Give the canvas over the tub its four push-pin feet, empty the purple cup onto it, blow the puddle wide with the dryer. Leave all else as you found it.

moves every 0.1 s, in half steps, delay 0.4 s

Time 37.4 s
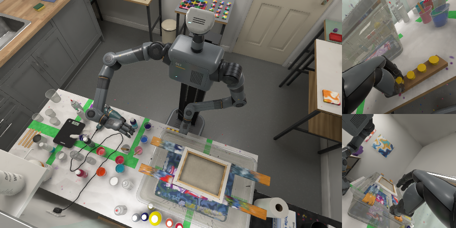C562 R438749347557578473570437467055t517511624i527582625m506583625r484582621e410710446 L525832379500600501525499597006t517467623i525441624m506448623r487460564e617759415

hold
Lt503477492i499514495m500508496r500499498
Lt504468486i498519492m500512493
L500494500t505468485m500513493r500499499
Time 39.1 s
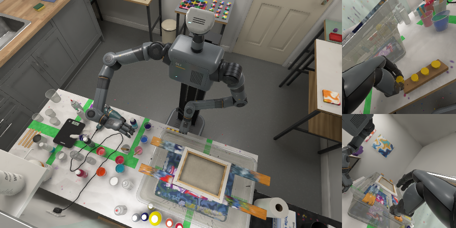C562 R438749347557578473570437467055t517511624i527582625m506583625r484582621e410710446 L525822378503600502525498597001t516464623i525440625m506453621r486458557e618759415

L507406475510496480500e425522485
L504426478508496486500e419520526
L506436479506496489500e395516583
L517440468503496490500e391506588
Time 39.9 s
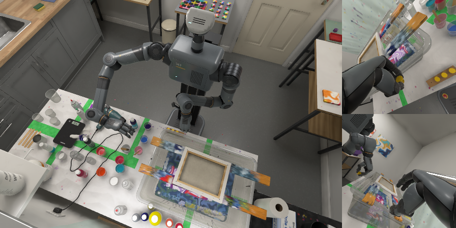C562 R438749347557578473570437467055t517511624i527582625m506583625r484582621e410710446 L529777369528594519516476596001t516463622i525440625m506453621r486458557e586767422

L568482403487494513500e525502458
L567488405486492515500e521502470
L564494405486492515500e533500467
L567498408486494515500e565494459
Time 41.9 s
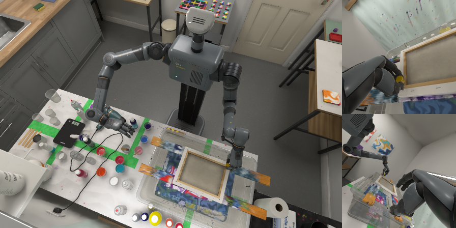C562 R437749347557578473570437467055t517511624i527582625m506583625r484582621e410710446 L590772307491599492497508600001t516464622i525440625m506453622r486457557e604764415

hold
L517500501
L530500501
L523500500
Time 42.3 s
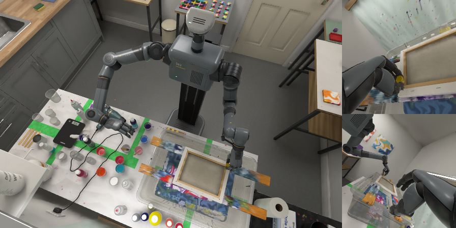C562 R438749347557578473570437467055t517511624i527582625m506583625r484582621e410710446 L590772307491599492497508600002t517464622i525440625m506452623r486457556e604764415

hold
L502500501
hold
hold
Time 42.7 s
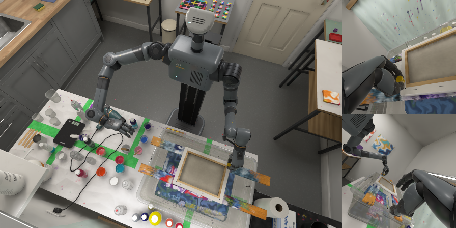C562 R437749347557578473570437467055t517511624i527582625m506583625r484582621e410710446 L593772307491599492497508600002t517464622i525440625m506452623r486457556e605764415

hold
hold
L492508504
L487518507
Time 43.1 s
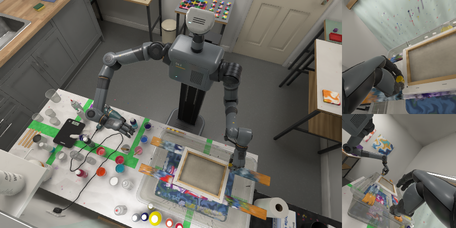C562 R438749347557578473570437467055t517511624i527582625m506583625r484582621e410710446 L594772307491599492497508600002t517464622i525440625m506452623r486457556e605764416

L489520507
L496516502
L500516500e508498506
L503514500e517496508
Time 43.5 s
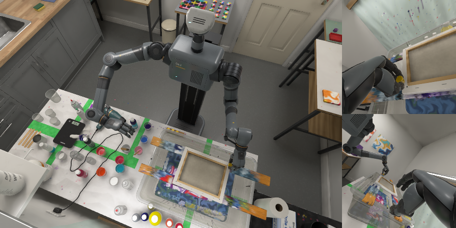C562 R438749347557578473570437467055t517511624i527582625m506583625r484582621e410710446 L593772308491599492497508600002t517464622i525440625m506452623r486457556e605764416

L502510501e512496504
L502510501502500501500t506477491i498525489m500499501
Lt506474489i498526488m500502500
Lt507471487i498528487m500503499
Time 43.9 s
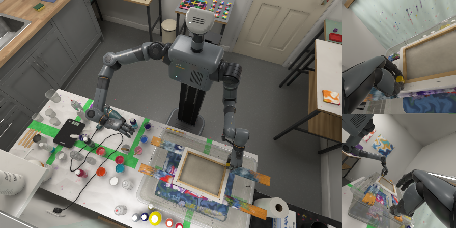C562 R438749347557578473570437467055t517511624i527582625m506583625r484582621e410710446 L592776308491599492497508600002t517464622i525440625m506452623r486457556e604764418

L503506500
L510490503i498527487
L519474505i498526488
L516474502i498527487
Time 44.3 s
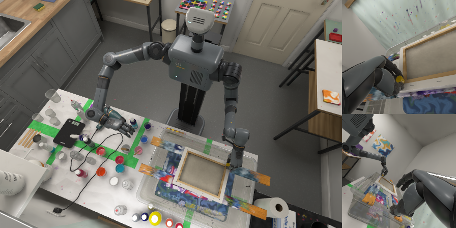C562 R437749347557578473570437467055t517511624i527582625m506583625r484582621e410710446 L592776308490599491497509600002t517464622i525440625m506452623r486457556e606764419

hold
hold
hold
hold
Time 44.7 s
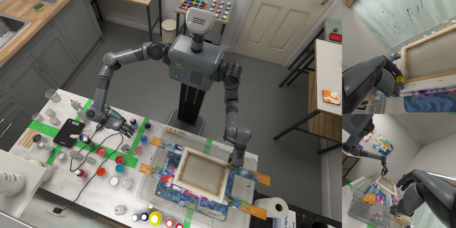C562 R438749347557578473570437467055t517511624i527582625m506583625r484582621e410710446 L595773309490599492497508600001t517463622i525440625m506452623r486457556e608763418

hold
hold
L493508502498500493500
L489514504495500486500
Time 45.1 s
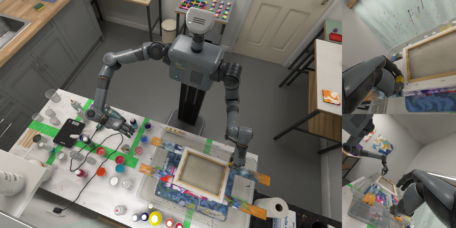C562 R438749347557578473570437467055t517511624i527582625m506583625r484582621e410710446 L595772309490599492497508600001t517463622i525440625m506452623r486457556e608763418

L489514504
L493512502
L498510499
L504510495
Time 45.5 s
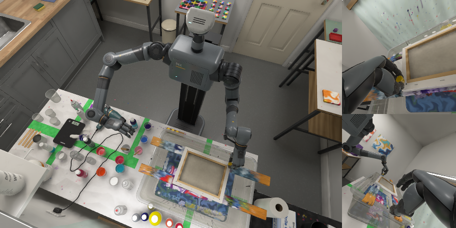C562 R438749347557578473570437467055t517511624i527582625m506583625r484582621e410710446 L594773309494599491497509600001t517463622i525440625m506452623r486457556e608763418

L502508497
L501508498t507472487m500500501
L501514498
L502520497
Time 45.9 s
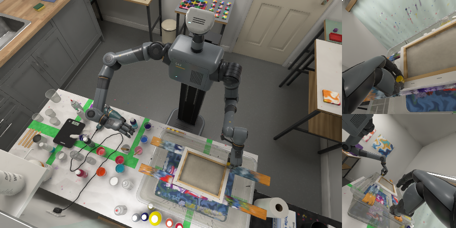C562 R438749347557578473570437467055t517511624i527582625m506583625r484582621e410710446 L593776309496599490498510599001t517463622i525440625m506452623r486457556e607763420

L502524497501500498500
L501530496
L501530496
Lt505470485i498521492m500510491
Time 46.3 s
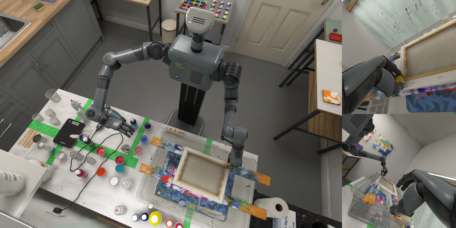C562 R437749347557578473570437467055t517511624i527582625m506583625r484582621e410710446 L593776309496599489498511599001t517463622i525440625m506452624r486457556e607763420

hold
hold
L502514497502500501500t504478491i499517494m500506496
L503502500500500500500t502493498i499506498m500502499
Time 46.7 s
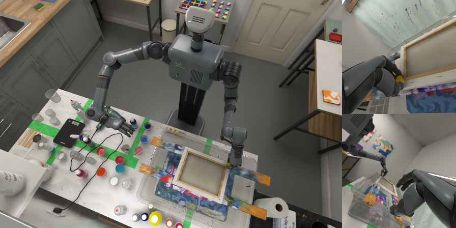C562 R437749348557577472570437468055t517511624i527582625m506583625r484582621e410710446 L593777309497599488498512599000t516463622i525439625m506453623r486457556e606763421

L503500500t500501501i500501500m500500501
Lt500502500i500499500m500499501
Lt500502500m500498501
L500498500t500502500i500499499m500497500
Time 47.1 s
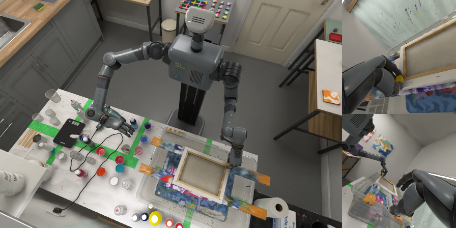C562 R437749347557577473570437467055t517511624i527582625m506583625r484582621e410710446 L593777309496599489498511599000t515462622i525438626m506454621r486457556e606763421

L497478500t500506500i500496499m500491500r500501502
L493458502t501514501i501490499m500477501r500502506
L473454509504502495500t501520501i501486499m500473502r500503507
L448464518507506491500i501490499m500481502r500502507
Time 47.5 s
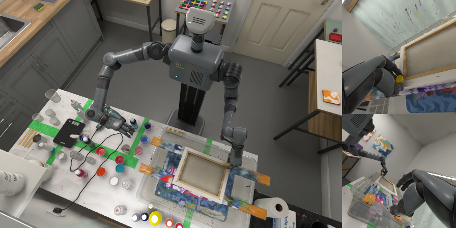C562 R438749347557578473570437467055t517511624i527582625m506583625r484582621e410710446 L593777309497599489498511599004t516465622i525436626m506452622r486457556e606763421

L419478526511508486500t501505500i500498500m500493501r500501505
L399488533514508483500t500498500r500500504
L392492540516508482500i500503500
L397494551516510482500i500502500
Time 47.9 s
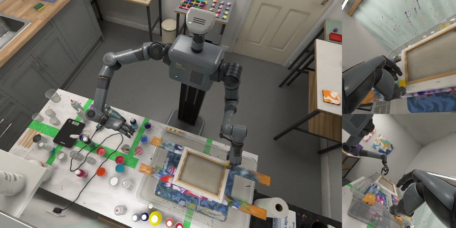C562 R438749347557578473570437467055t517511624i527582625m506583625r484582621e410710446 L589769311499600490499510600037t516480623i526425625m506429624r487459562e607763418

L410496567515510484500
L420500583515508487500
L426502592515508487500
L431504596515508487500
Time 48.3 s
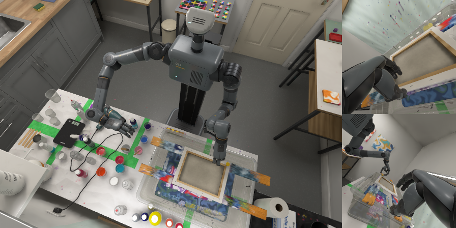C562 R438749347557578473570437467055t517511624i527582625m506583625r484582621e410710446 L565766321513599501507498600039t517481623i526425625m506426624r487460566e601765408

L433510595514508488500e453508524
L432516594516508489500e422508564
L432524594515508491500e425500581
L434532591512508494500e455494574
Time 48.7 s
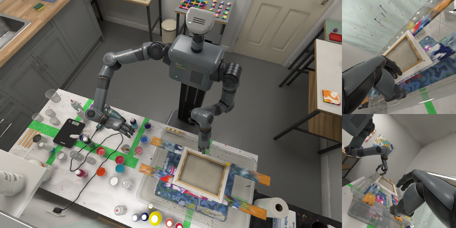C562 R438749347557578473570437467055t517511624i527582625m506583625r484582621e410710446 L551766338523597509511488599039t517481623i526426625m506426624r487460567e596766408

L445550581507508501500e496492563
L453566567502508507500
L462586552496506515500
L467600543491506521500e575486541
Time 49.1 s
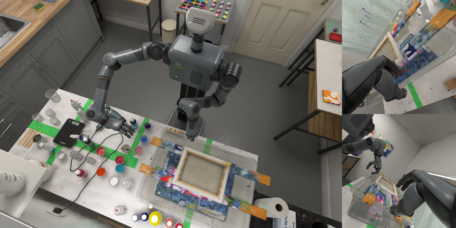C562 R437749347557578473570437467055t517511624i527582625m506583625r484582621e410710446 L536770358531594517516477596039t517481623i526426625m506426624r487460567e584767419

L469606539489506524500e591486510
L470612535490506525500
L473624525493506525500m500491502e556482519
L474612518490504525500m500497501e539486515
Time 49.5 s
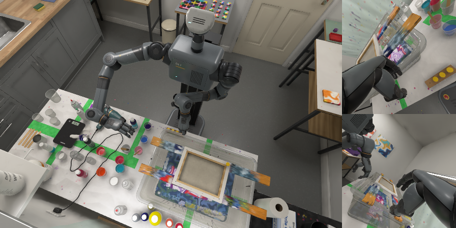C562 R438749347557578473570437467055t517511624i527582625m506583625r484582621e410710446 L525788373524596513523481595036t517481623i526426625m506431623r487460567e592764433

L481598515490502520500m500499500e527492501
L490580510492502514500m500501500
L498548503
L501518498499500504500
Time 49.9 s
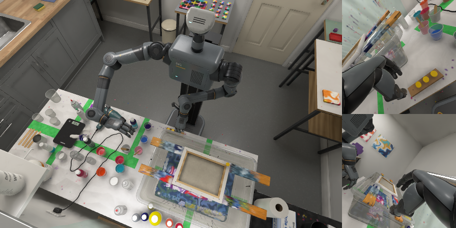C562 R438749347557578473570437467055t517511624i527582625m506583625r484582621e410710447 L519809380509600505529493595039t517481623i526426625m506425625r487460567e604761435

L501502496
hold
hold
hold
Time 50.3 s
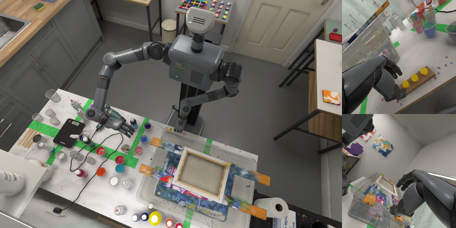C562 R438749347557578473570437467055t517511624i527582625m506583625r484582621e410710446 L516823382501600500531500595038t517481623i526426625m506426625r487460567e607761435

L501520498
L501538496501498498500
L499538494
L498528499
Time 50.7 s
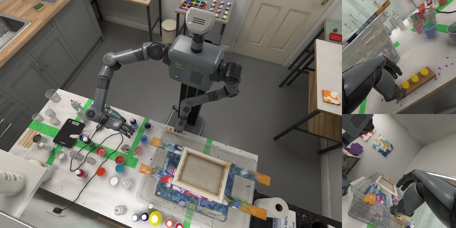C562 R438749347557578473570437467055t517511624i527582625m506583625r484582621e410710446 L516824381500600500530500595038t517481623i526426625m506426625r487460567e607761435

L500516500
hold
hold
hold
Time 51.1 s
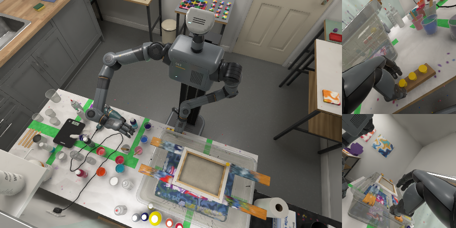C562 R438749347557578473570437467055t517511624i527582625m506583625r484582621e410710446 L516831381501600500530500596038t517481623i526426625m506426625r487460567e606761433

Lt500498500i500503500m500503500
Lt500495500i500505500m500505500
Lm500505500
Lt500496500i500505500m500505500
Lt500497500i500505500m500505500
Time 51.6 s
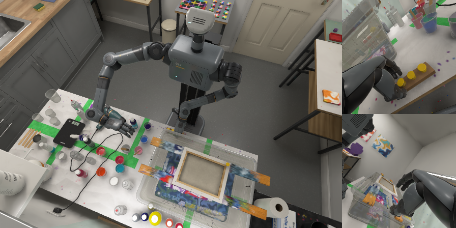C562 R438749347557578473570437467055t517511624i527582625m506583625r484582621e410710446 L516832381500600500530500596038t517481623i526426625m506426625r487460567e605762433

Lt500497500i500505500m500505500
Lt500496500i500505500m500505500
Lt500496500i500505500m500505500
Lt500496500i500505500m500505500
